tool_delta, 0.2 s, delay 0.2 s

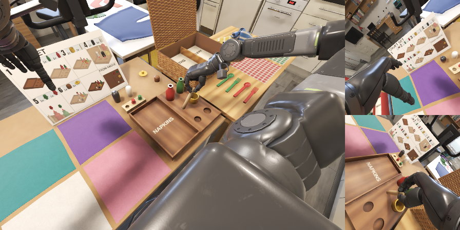R 105 456 479, -1 100 0, -95 -1 32, 5, tips 15 38 123, 23 57 124, 5 60 125, -10 40 59, -21 39 54. L -339 266 322, 0 100 -1, 72 -1 -70, 96, tips 15 12 123, 21 -106 124, 4 -106 125, -13 -107 122, -28 -104 102. Base. Head -46 52. Camera 610, 2 80 60, 100 -3 0

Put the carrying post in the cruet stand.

R501503501501500500495t501512495i499497500m501491496r500502497l500501497 L500500500 B500500500
